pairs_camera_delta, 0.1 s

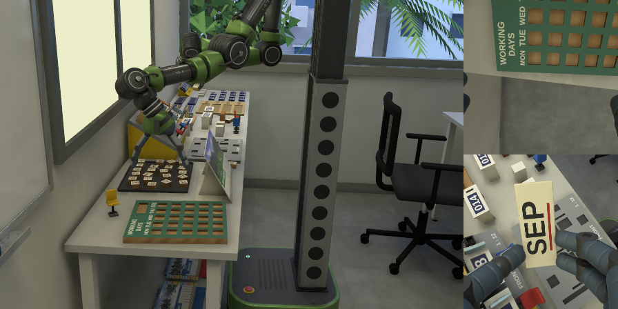R -155 -307 2126, 30 62 73, 87 14 -48, 25, tips 0 -22 145, 12 21 146, -12 21 146. L -205 22 1386, -3 94 33, 100 3 -1, 126, tips 0 75 145, 12 -74 147, -12 -74 147. Base. Camera 720, 3 -94 -33

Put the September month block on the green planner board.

R: position x=+1 y=+0 z=-1 grip=-15 thumb thumb_x=+0 thumb_y=+10 thumb_z=-3 index index_x=+0 index_y=-8 index_z=-3 middle middle_x=+0 middle_y=-8 middle_z=-3 | L: position x=+1 y=+0 z=+0 rotation rx=+0.1 ry=+0.0 rz=+0.0 | base forward=+17 left=+46 turn_left=+5.6
